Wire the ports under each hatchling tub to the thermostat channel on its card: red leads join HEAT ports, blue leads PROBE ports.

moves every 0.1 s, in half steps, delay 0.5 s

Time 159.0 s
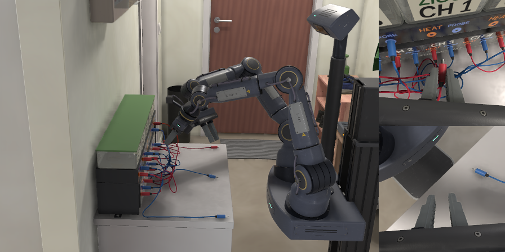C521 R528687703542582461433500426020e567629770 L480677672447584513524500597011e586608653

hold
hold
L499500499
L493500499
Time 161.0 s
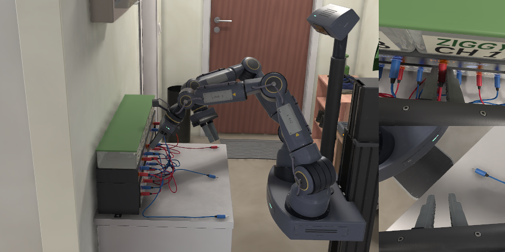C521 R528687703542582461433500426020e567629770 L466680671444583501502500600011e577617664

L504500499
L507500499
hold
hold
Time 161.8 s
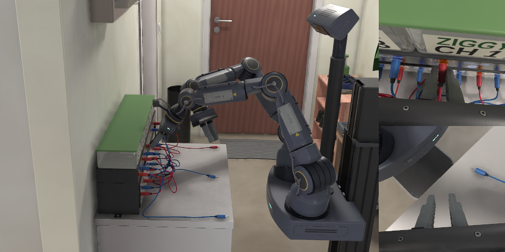C521 R528687703543582461433500426020e567629770 L467680671443582501502500600011e577617664

hold
hold
R501498499500500500504 L503496497
L510484496500504500500
L518472490500510500500
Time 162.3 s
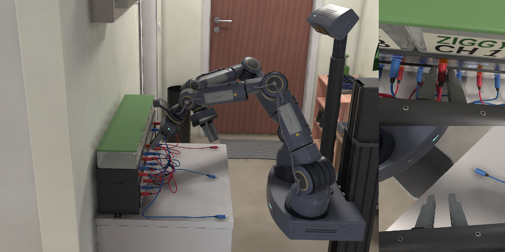C521 R528687703542582461433500426020e567629770 L467680672443582501502500600024e578617664

L534466477500526500500
R501500496501498501500 L546466464500544500500
R501502487503490503500 L558470450500564500500
R501504476503482503500 L563480442501574499500e516458353
R500510460506468506500 L563488439500580500500
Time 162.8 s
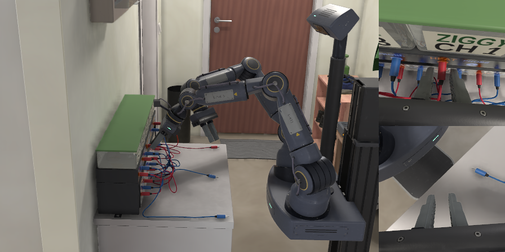C521 R528687703543582461433500426020e567629770 L468679671443582502503500600024e578616663

R498516448507456510500 L563494439500582500500
R497524435507446513500 L563498436500582500500
R494534429506442514500 L565502435500582500500
R493540425503440514500 L565504435499584499500
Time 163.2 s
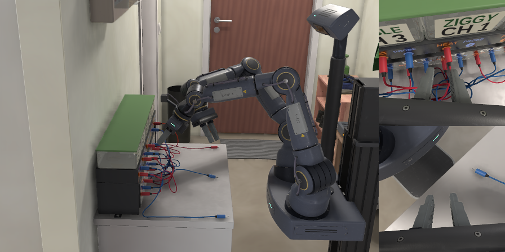C521 R528687702543582463435500424024e566629770 L477673665446582519533500594024e584606643

R491542429501440516500 L562508435499584499500e466514478
R494542438500448514500 L560512433499584499500e458518489
R494540446500456511500 L563516430500586500500e453520490
R496530462500470508500 L560520430500586500500
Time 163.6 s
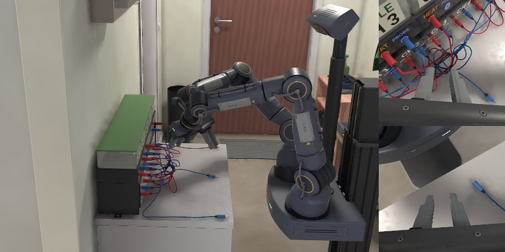C521 R527690692546586480460500408024e554633760 L490671652465582546580500560024e586603617

R498520476499478507500 L559524429499586499500
R500508492 L553528429499584499500
R500502497 L553534426499586499500
L549538428499586499500
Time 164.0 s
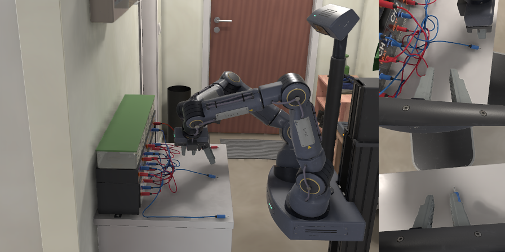C521 R526699677541591501502500400024e542640743 L503673638497582557600501504024e581605610

R503498500500500500500 L543542430499582499500
L535540442500568500500
L525538457500550500500
L521538465499542501500e493510482
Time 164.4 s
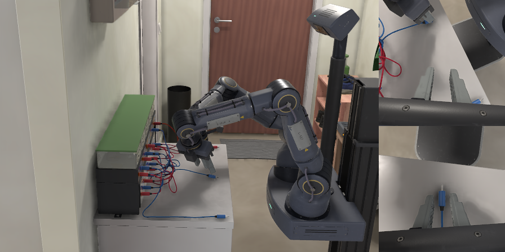C521 R525704671536593507519500402024e539642736 L515677623531582548583501445024e573610607

L518540467499538501500e498516451
L518554467499536501500e495526428
L515560473500528500500e491532432
R501500501 L508554486500518500500e487530453
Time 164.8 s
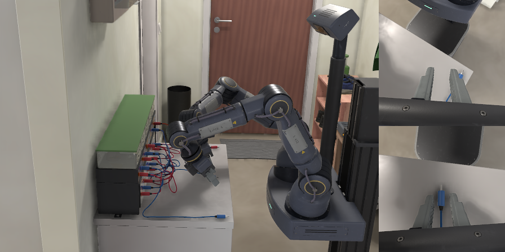C521 R525704671536593507519500402024e539642736 L524686609552582524541501409024e568613605

L504534496e490518479
L503516503
hold
L501498501
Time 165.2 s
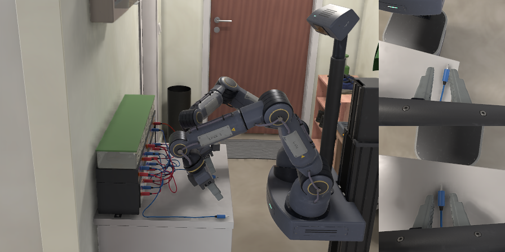C521 R525704671536593507519500402024e539642736 L528695601557582508513500401024e567616596

hold
hold
hold
R501500504 L501498504
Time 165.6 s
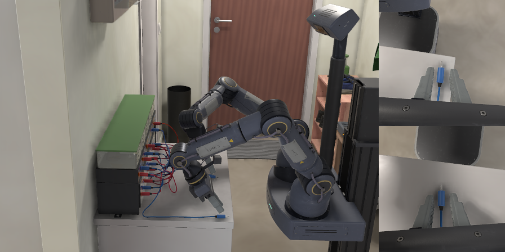C521 R525704671536593507519500402024e539642736 L529704599557582503505500400024e566620590

hold
hold
R501498501
hold
hold
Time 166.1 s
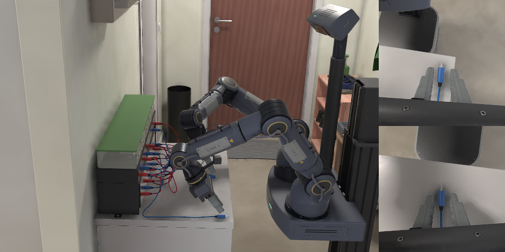C521 R525704671536593507519500402024e539642736 L529704599557582503505500400024e566620590

R501508501499506504500
R501520501499512510500
R501526501499514510500
R501526501
R500522500500504503500
R500516500
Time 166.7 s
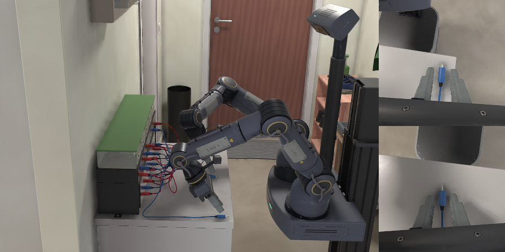C521 R525704671536593507519500402024e540642737 L529704600557582503505501400024e566620590

hold
R501502501
R501500501500500500476
hold
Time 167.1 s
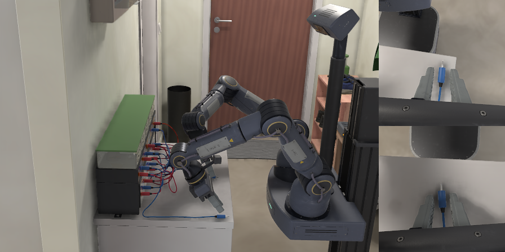C521 R525709671532595504511500401024e540642739 L529704600557582503505500400024e566620590

hold
hold
hold
hold
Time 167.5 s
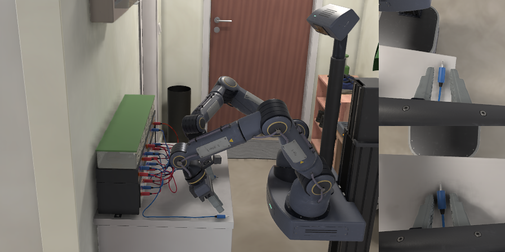C521 R525712671531595503511500401024e540643739 L529704600557582503505500400024e566620590

hold
hold
R501482501500502500500
R501462504500506500500
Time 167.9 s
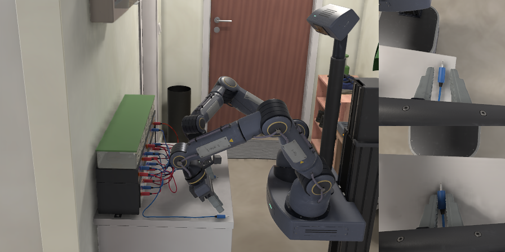C521 R524712671531595504511500401011e539643739 L529704600557582503505500400024e566620590

R500440511499522499500e516480518
R494428520499540496500
R490424530499562493500
R487432535499578490500
R485442541496588490500
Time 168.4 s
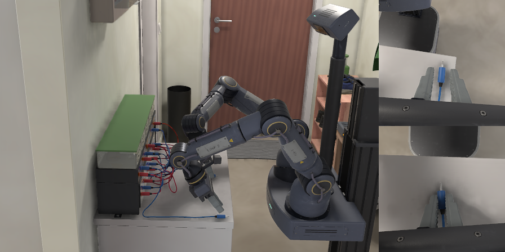C521 R524708671532595503508500400011e541641739 L529704600557582503505501400024e566620590

R480450543494590492500
R479456544494592492500
R476462544493592493500
R475468545491590494500
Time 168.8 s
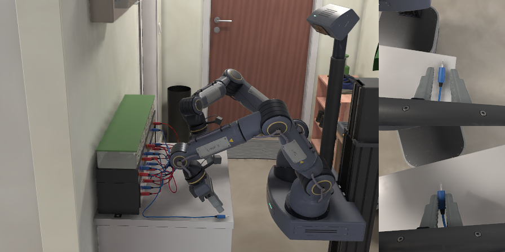C521 R523695676534594491475500403011e545636745 L529704600557582503505501400024e566620590

R469470548492590497500
R466474551490590499500
R464478554492590500500e582464511 L503498500
R461482560493592501500e576464500
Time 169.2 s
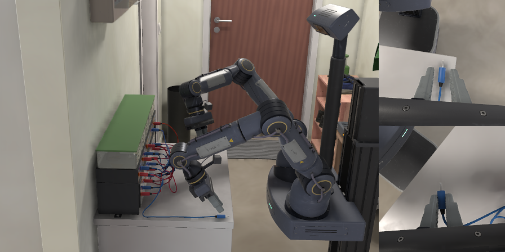C521 R518685685525591466420500440011e558627757 L529704600557582503505501400024e565620590

R458486562492592503500
R455490565493592504500
R455494568496590504500
R452494574497592506500
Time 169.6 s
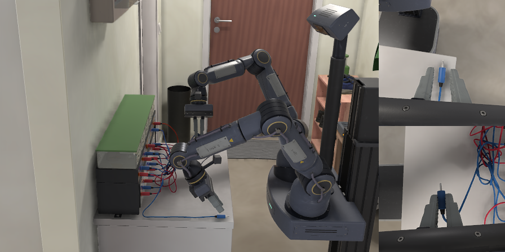C521 R511679695499587451400500502011e576618764 L529704600557582503505500400024e565620590

R454496575497590506500
R458498571499580504500
R462498564499568504500
R473500547500548503500
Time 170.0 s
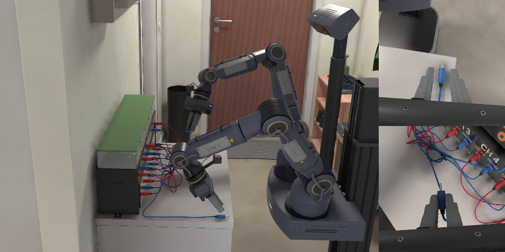C521 R501677708466584459423500564011e591611762 L530704600557582503505500400024e566620590

R482500533501532501500
R492500517500516500500
R499500507500506500500
hold
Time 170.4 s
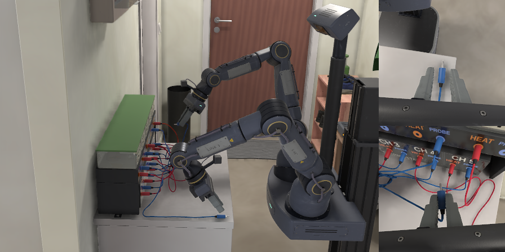C521 R491676722445582485473500596011e595607757 L530704600557582503505500400024e566620590

hold
R503500508500502500500
R499500518500504500500
R492502534500506500500
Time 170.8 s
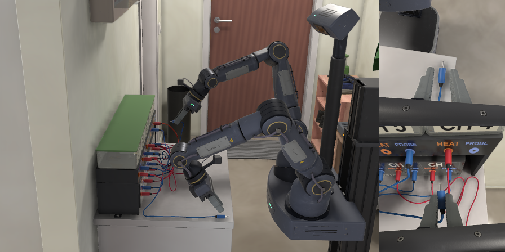C521 R487677728443582496494500600011e592607756 L530704600557582503505500400024e566620590

R485504544500508500500
R473508550500508500500
R463510545500508500500
R459512536500506500500
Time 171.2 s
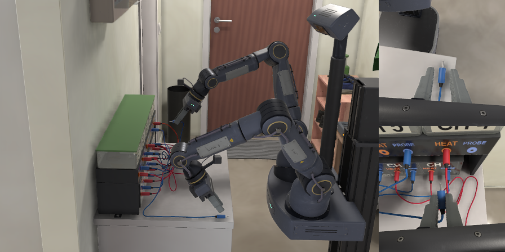C521 R487677729442582497495500600011e593607756 L530704600557582503505500400024e566620590

R462508524
R470504516
R480502509
R490502504
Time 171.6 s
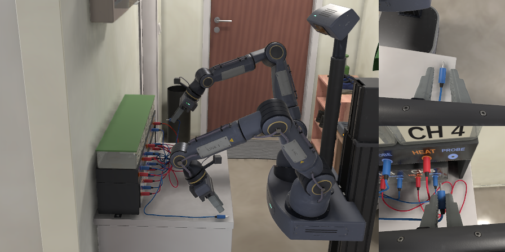C521 R482678738443582500500500600011e590608757 L530704600557582503505500400024e566620590

hold
hold
hold
R501496501 L501500501
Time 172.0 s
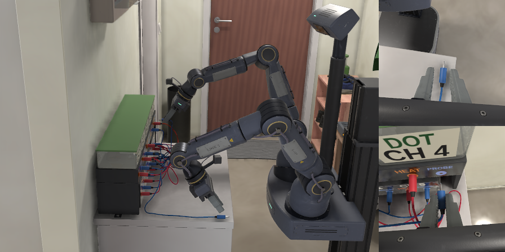C521 R475680742443582501502500600011e583611758 L530704600557582503505500400024e566620590

R496494501 L501504499500502500500
R493494501 L503508497
R490496501 L503510497500502500500
R490498501 L504510499
R492498503 L503510497500502500500
R493498501 L503510497
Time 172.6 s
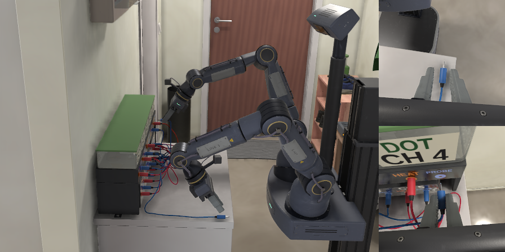C521 R474681743443582501502500600011e582612758 L530704600557582503505500400024e566620590

R493498501 L501510499
R490498501 L503510500
R487496501 L503510500
R489496500 L501508501
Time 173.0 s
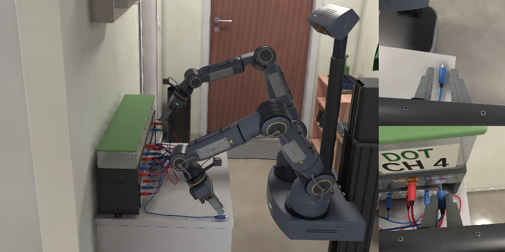C521 R471680743443582501502500600011e580613758 L530706599557582502503501400024e565620590

R490496501 L500508500
R489496500e489510506 L500510500
R487494501 L500510500
R489494500 L500508500
